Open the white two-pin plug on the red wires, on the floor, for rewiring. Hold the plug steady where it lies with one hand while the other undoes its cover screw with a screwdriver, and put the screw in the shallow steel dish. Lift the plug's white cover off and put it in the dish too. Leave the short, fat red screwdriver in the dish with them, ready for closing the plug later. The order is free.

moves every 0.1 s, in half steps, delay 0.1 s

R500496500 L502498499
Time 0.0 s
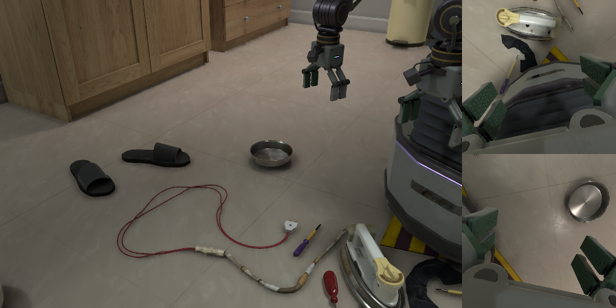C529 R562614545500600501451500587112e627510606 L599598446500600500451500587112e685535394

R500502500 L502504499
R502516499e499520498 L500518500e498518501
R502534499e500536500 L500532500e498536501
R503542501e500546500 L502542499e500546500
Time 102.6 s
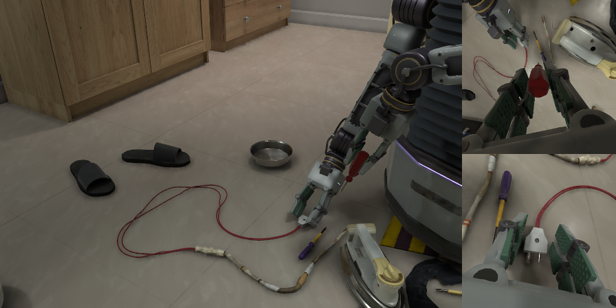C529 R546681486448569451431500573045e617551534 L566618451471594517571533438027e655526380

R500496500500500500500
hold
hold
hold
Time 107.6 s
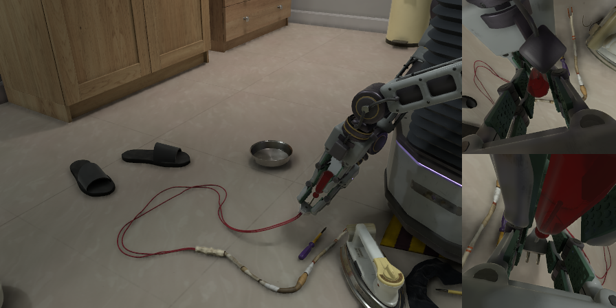C529 R545662474432560458430464562033e642553533 L552640467468593519570536439027e643532411

hold
hold
hold
L499498498
L495500496
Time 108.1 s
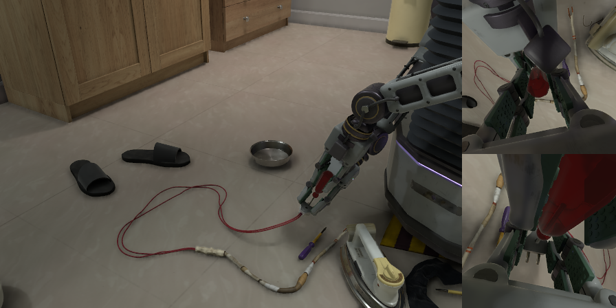C529 R545662474431560458430463562033e642553532 L552640467468593519570537439027e643532412

L494502497
L497502499
L499502503
hold
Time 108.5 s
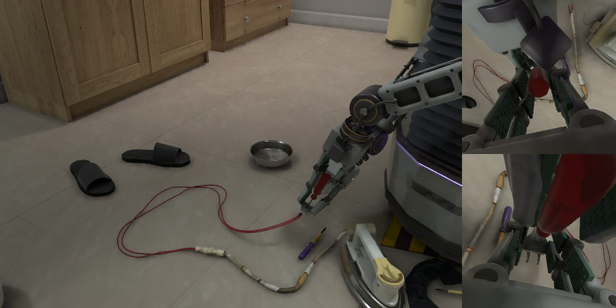C529 R545662474431560458430463562033e642553532 L551641467468593519570536439027e642532413

L501498502
hold
hold
L500498500
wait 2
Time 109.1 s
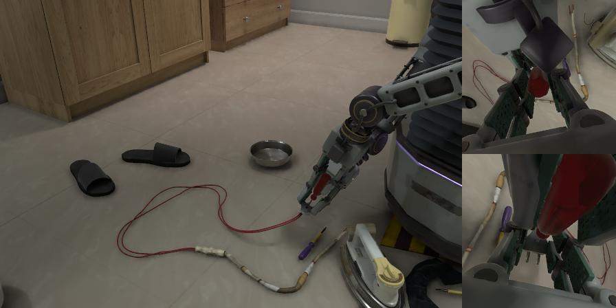C529 R545662474431560458430463562033e642553532 L551641467468593519570537439027e642532414

hold
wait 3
L499498498
hold
L499496498
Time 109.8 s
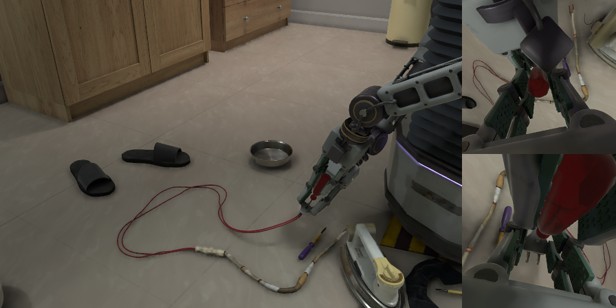C529 R545662474431560458430463562033e642553532 L551641467468593519570537439027e642532414

L499496498
hold
L499498498
hold
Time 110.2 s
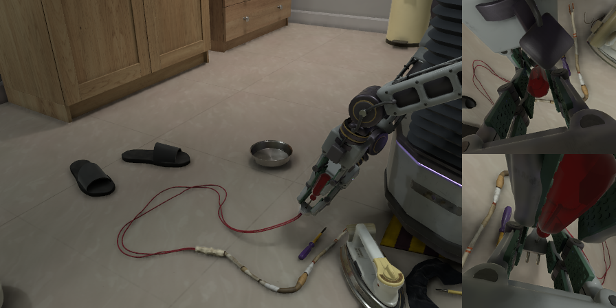C529 R545662474431560458430463562033e642553532 L551641467468593519570536439027e642532414

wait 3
L501500502
hold
L501500502e493494504
hold
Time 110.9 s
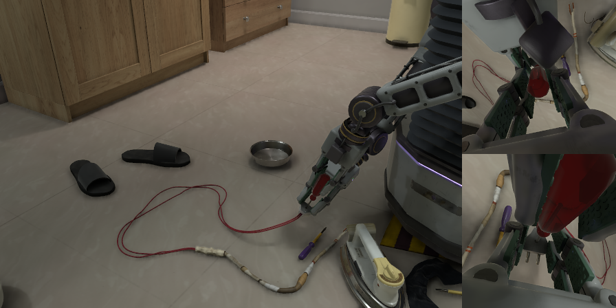C529 R545663474431560458430463562033e642553532 L550641467468593519570536439026e642532415

hold
hold
L503496501
L504494500
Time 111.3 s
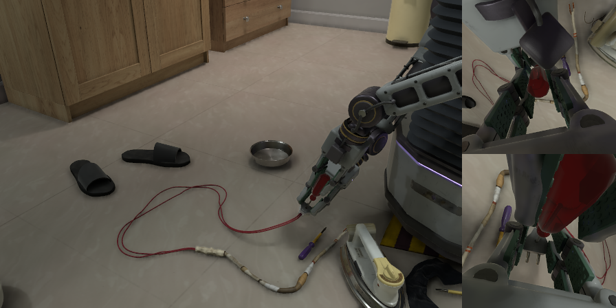C529 R545663474431560458430463562033e642553532 L550642467468593519570537439026e641531414

L505494501
L504496502
L502498503
hold
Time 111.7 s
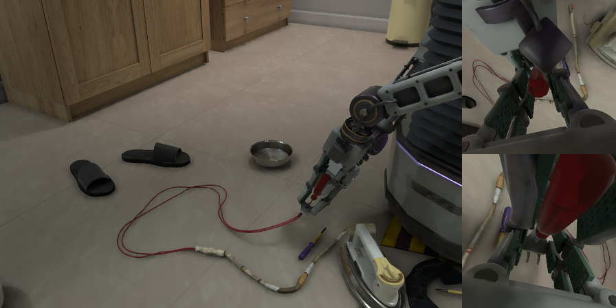C529 R545662474431560458430463562033e642553532 L551641467468593519570537439026e642531413

L500498500
hold
hold
L499498498
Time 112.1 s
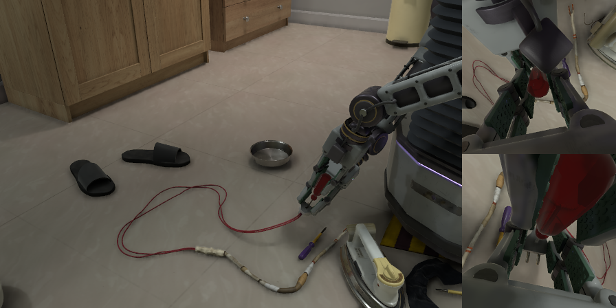C529 R545662474431560458430463562033e642553532 L551641467468593519570536439026e642531414

hold
hold
L499496498
hold
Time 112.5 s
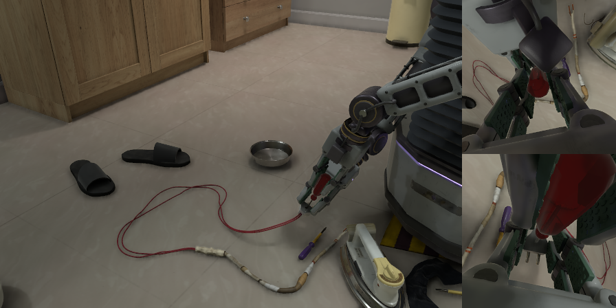C529 R545662474431560458430463562033e642553532 L551641467468593519570537439026e641531414

hold
L499498498
hold
hold
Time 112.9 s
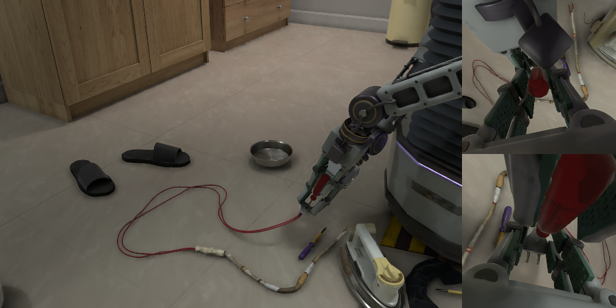C529 R545662474431560458430463562033e642553532 L551641467468593519570536439026e641531414

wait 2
L503498501
L504500502
hold
R500494500 L501500502
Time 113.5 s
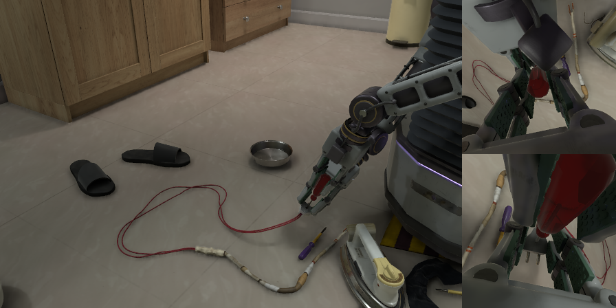C529 R545663474432560458430463562033e642553532 L551642467468593519570537439026e641531414

hold
hold
L502496499
L503492498
L502494499503492498500
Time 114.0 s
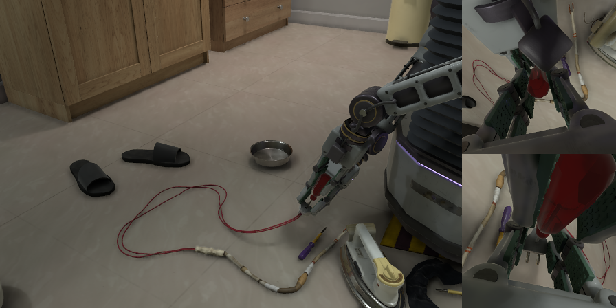C529 R545662474431560458430463562033e642553532 L551641467468593519570537439026e641531414

L500496500505486497500
hold
L500498500
L501498502
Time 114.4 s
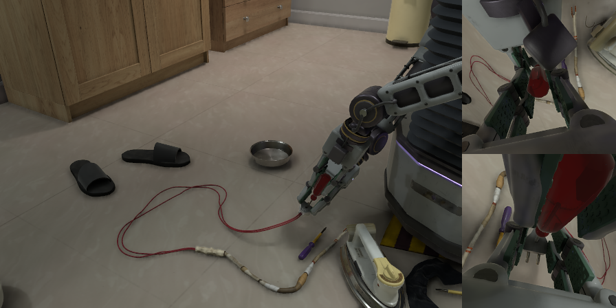C529 R545662474431560458430463562033e642553532 L551641466468593519574537444026e642531413

hold
hold
L501496502
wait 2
L503498501
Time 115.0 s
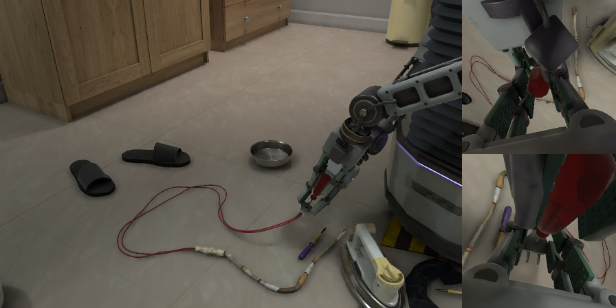C529 R545662474431560458430463562033e642553532 L551641467468593519574537444026e642531414

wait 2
L503496501
hold
L501496502
hold
L500498500
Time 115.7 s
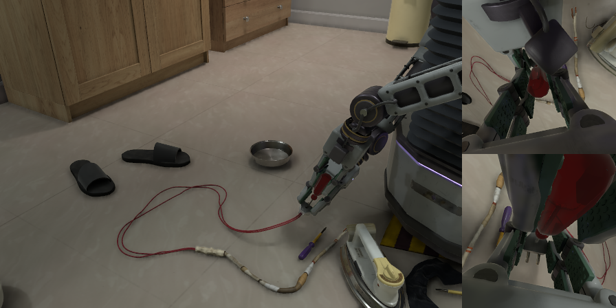C529 R545662474431560458430463562033e642553532 L551641467468593519574537444026e642532414

L499498498499506503500
L499498498498512504500
L499498498497510502500
L498500501
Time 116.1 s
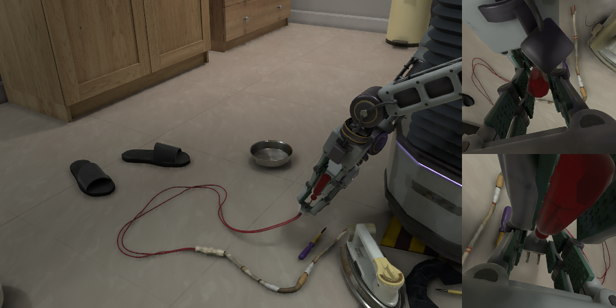C529 R545662474431560458430463562033e642553532 L551641467468593519571537440026e642531413

hold
hold
hold
L501496497
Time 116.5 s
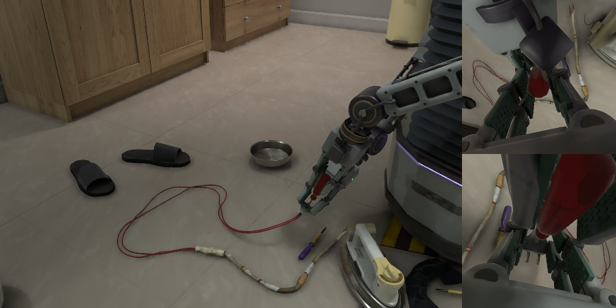C529 R545662474431560458430463562033e642553532 L551641467468593519570536439026e641531414

L503494498501502502500
L503494501499508503500
L503496501495512503500
L501496502
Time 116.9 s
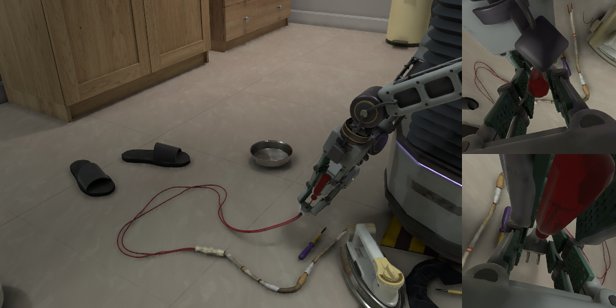C529 R545662474431560458430463562033e642553532 L551641467468593519567537436026e642531413

L501498502498504501500
L498498501
hold
hold
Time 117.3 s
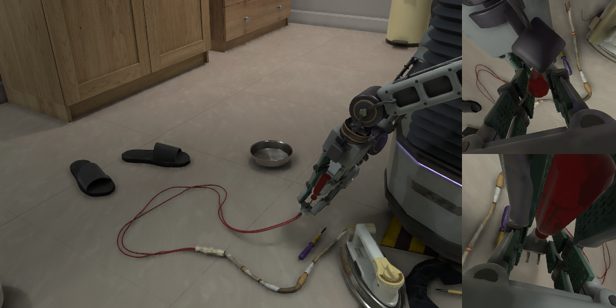C529 R545662474431560458430463562033e642553532 L551641467468593519565536433026e641531414

hold
L499496498
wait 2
L501498497
hold
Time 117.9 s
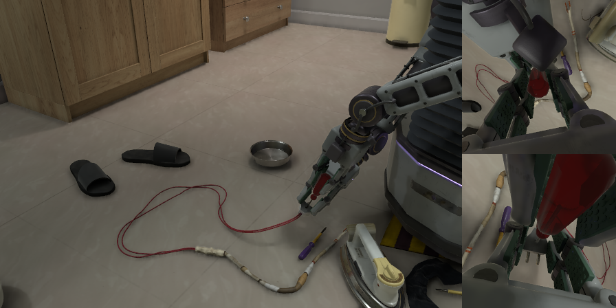C529 R545662474431560458430463562033e642553532 L551641467468593519565536433026e641531414

L499498498
hold
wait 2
L502498499500498500500
L503498501502492499500
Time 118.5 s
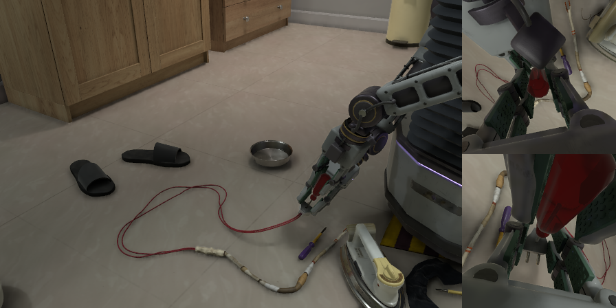C529 R545662474431560458430463562033e642553532 L551641467468593519565536433026e641531414

L503500501505488497500
L501500502503490498500
hold
hold
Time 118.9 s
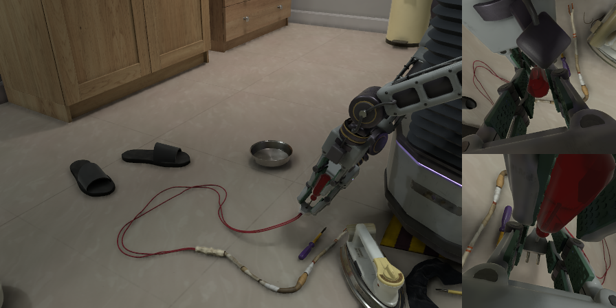C529 R545662474432560458430463562033e642553532 L551641467468593519570537438026e642531414

hold
L503496501
L503494501
L502494499
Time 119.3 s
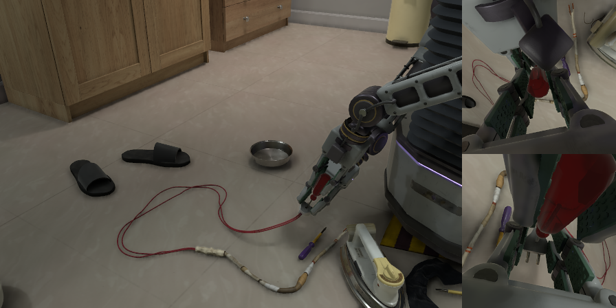C529 R545662474431560458430463562033e642553532 L551641467468593518570536439026e642531414

hold
L500496500
L498498501
hold
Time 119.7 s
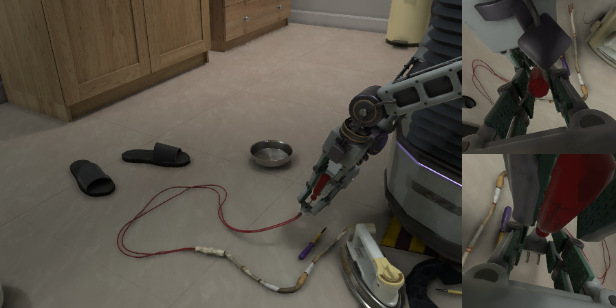C529 R545662474431560458430463562033e642553532 L551641466468593519570536439026e642531414

L501498502
hold
hold
L503496501
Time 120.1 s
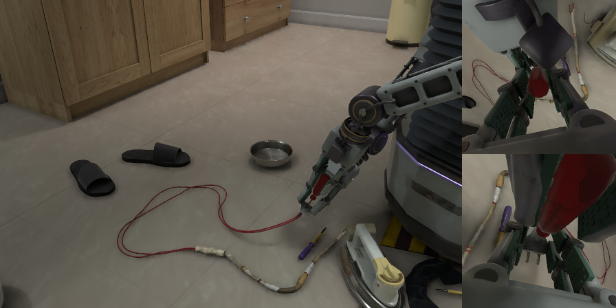C529 R545662474431560458430463562033e642553532 L551641467468593518570536439026e641531414

hold
L503498501
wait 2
L503496501
hold
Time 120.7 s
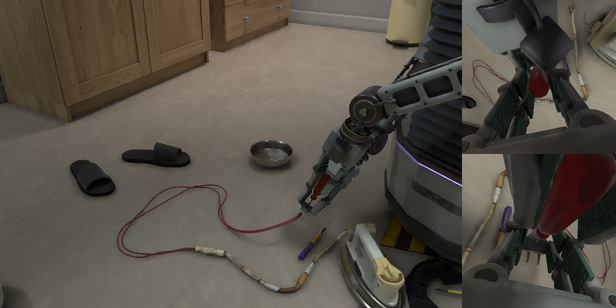C529 R545662474431560458430463562033e642553532 L551641467468593519570537439026e642531414

hold
hold
L500498500
hold
L499498498
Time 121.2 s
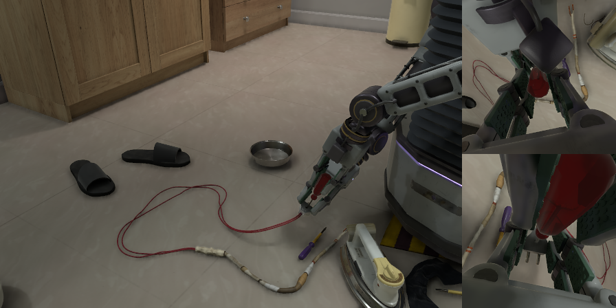C529 R545662474431560458430463562033e642553532 L551641467468593519570536439026e642531414

L499498498
L499500498
hold
hold
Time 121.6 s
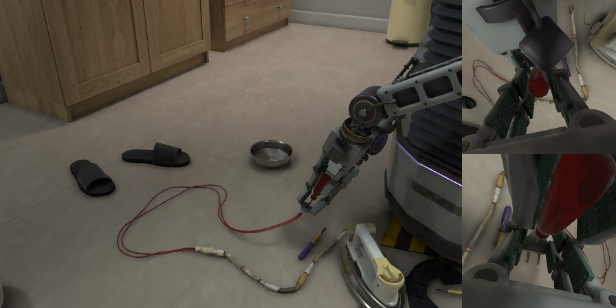C529 R545662474431560458430463562033e642553532 L551641467468593519570536439026e642531414

L500498500
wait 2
L502496499
L503492498501498502500
L503494501506486499500
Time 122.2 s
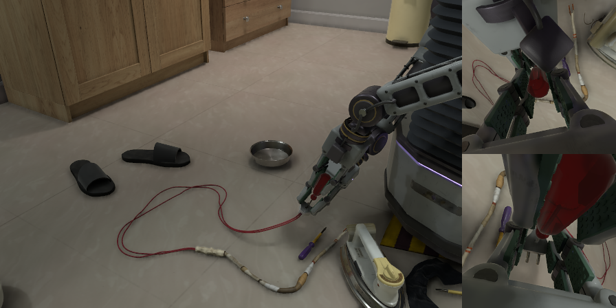C529 R545662474431560458430463562033e642553532 L551641467468593519570536439026e642531414

L502496503509476495500
L501496502507482496500
L501498502
L500498500
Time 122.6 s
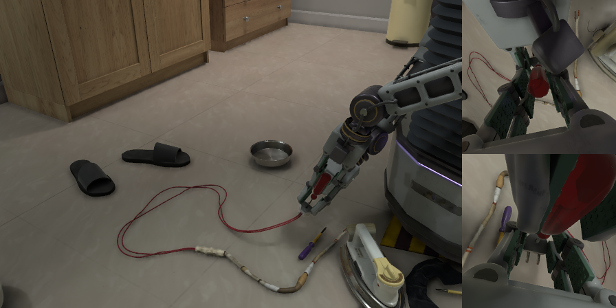C529 R545662474431560458430463562033e642553532 L551641467468593519578537450026e643532414

L498496501500500500500
hold
L499496498
hold
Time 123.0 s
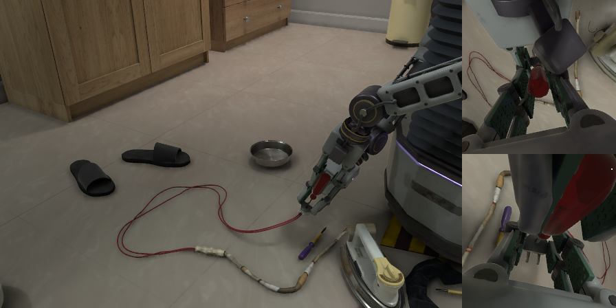C529 R545662474431560458430463562033e642553532 L551641467468593519578537450026e642532414

hold
hold
L499496498
hold
hold
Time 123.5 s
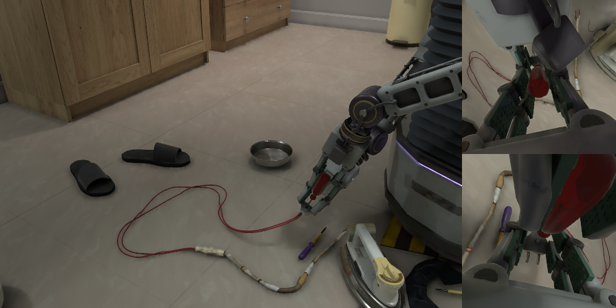C529 R545662474431560458430463562033e642553532 L551641467468593519578537450026e642532414

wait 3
L502498499498502501500
L503498501495514503500
L501498502491524505500
L501498502493518504500
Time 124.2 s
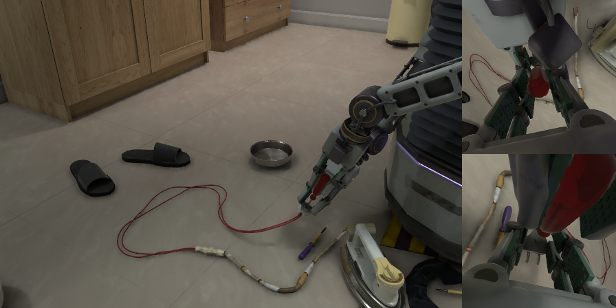C529 R545662474431560458430463562033e642553532 L551641467468593519574537443026e642532414

L501500502
hold
hold
L503496498
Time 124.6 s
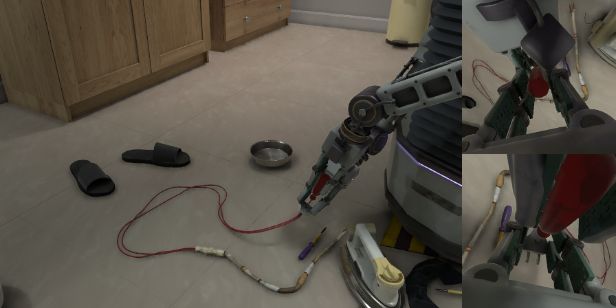C529 R545663474431560458430463562033e642553532 L550641467468593518570536439026e642531415

L504494500501504502500
L504494500496516505500
L504496502491524505500
L501498502493518504500
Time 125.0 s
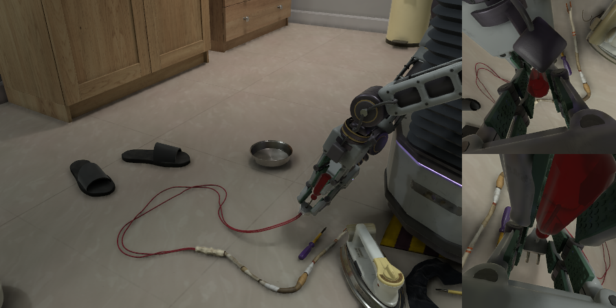C529 R545662474431560458430463562033e642553532 L551641467467593519564536433026e642531413

hold
hold
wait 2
L499496498
hold
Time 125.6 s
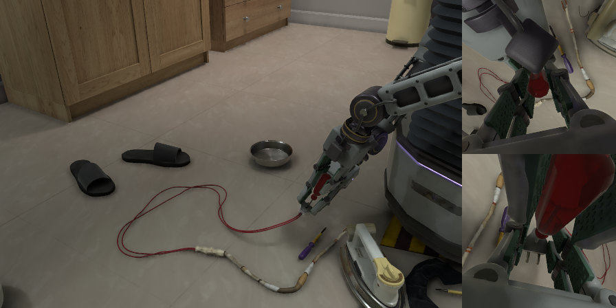C529 R545662474431560458430463562033e642553532 L551641467467593519560536429026e641531413

hold
L500498500
L499498498
hold
hold
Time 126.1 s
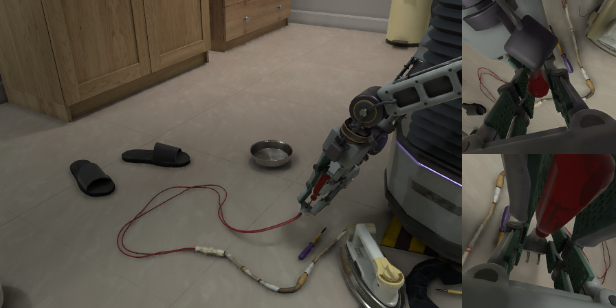C529 R545662474431560458430463562033e642553532 L551641467468593519560536429026e641531413

L499496498
hold
hold
L503498501502498499500
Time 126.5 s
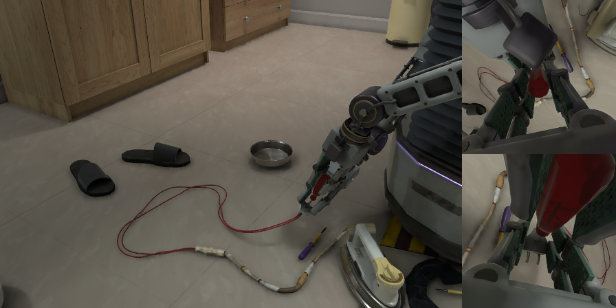C529 R545662474431560458430463562033e642553532 L550641466468593519560536429026e641531413

L503498501505486497500
L502498503509476495500e499500505
L501500502507482496500
L501500502
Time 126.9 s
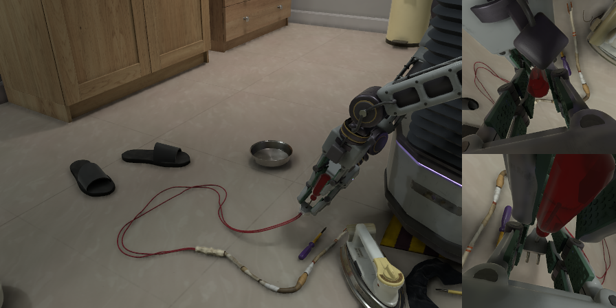C529 R545662474431560458430463562033e642553532 L551641467468593519569537437026e641531414

L501500502500498500500
hold
hold
L502498499
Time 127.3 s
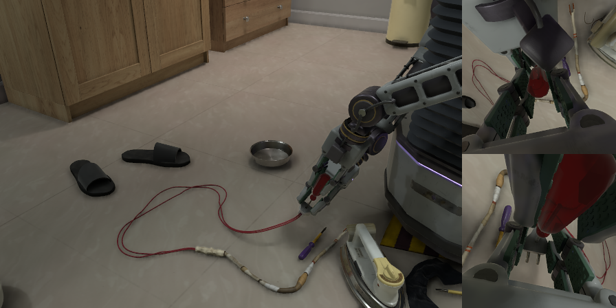C529 R545663474431560459430463562033e642553532 L551641467468593518570536439026e641531414

hold
hold
L503496501
L504494500
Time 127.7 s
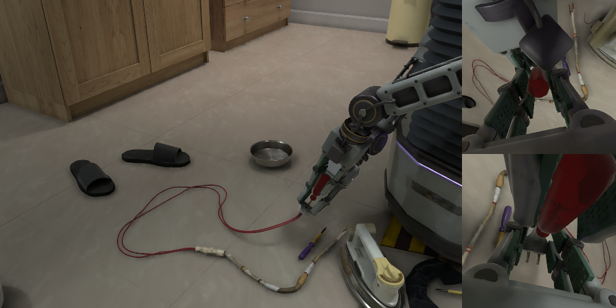C529 R545662474431560458430463562033e642553532 L551641467468593518570536439026e641531414

L503490498
L503490498
L502492499
hold
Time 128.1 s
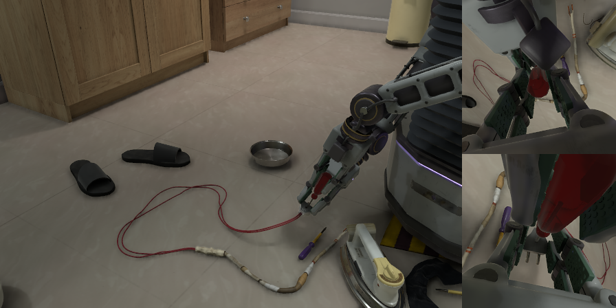C529 R545662474431560458430463562033e642553532 L551640467468593519570536439026e642531412

hold
L498496501
L497498502
hold
L499500503
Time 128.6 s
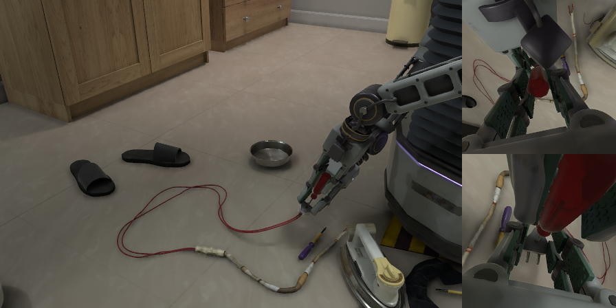C529 R545662474431560458430463562033e642553532 L551640467468593519570537439026e641531413

L499500503
L500500500
hold
hold
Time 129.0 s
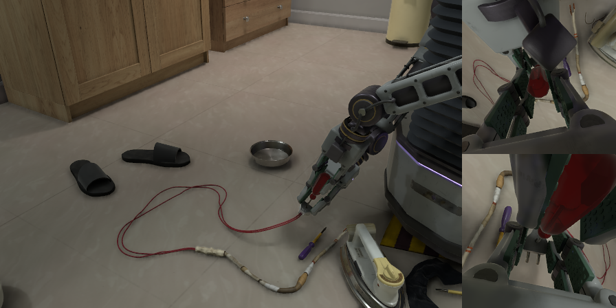C529 R545662474431560458430463562033e642553532 L550641467468593519570537439026e641531414

hold
L500498500
hold
hold
hold
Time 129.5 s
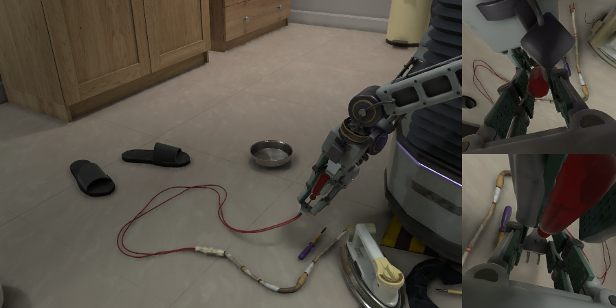C529 R545662474431560458430463562033e642553532 L550641467468593519570537439026e641531414

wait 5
L501496497
hold
hold
hold
hold
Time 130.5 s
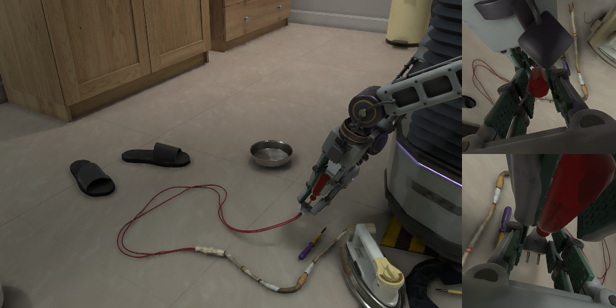C529 R545662474431560458430463562033e642553532 L550641466468593519570537439026e641531414

L500498500
hold
hold
L500496500
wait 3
L500498500
hold
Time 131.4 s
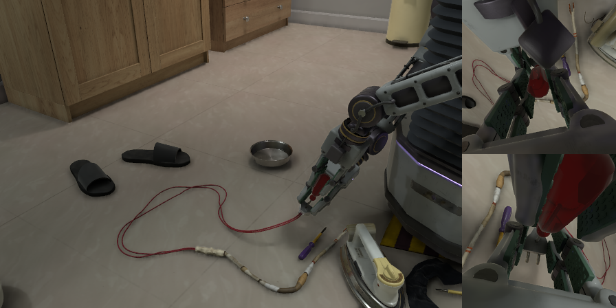C529 R545662474431560458430463562033e642553532 L550641467468593519570536439026e641531414

hold
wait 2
L501498502
hold
hold
